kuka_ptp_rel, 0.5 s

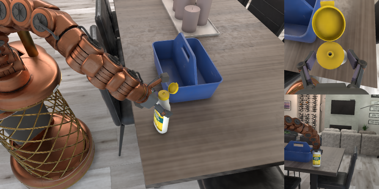R joints 18 14 -21 17 -98 -17 -85, 727 235 140, 37 56 -74, 83 -56 0, 86. Torso joints 504. Camera 954 -223 753, -39 55 -74, 81 58 0

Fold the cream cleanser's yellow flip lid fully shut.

PTP_REL {A1 0.54, A2 -0.64, A3 0.09, A4 -0.03, A5 -0.71, A6 -0.61, A7 1.27}
GRIP(95.5)
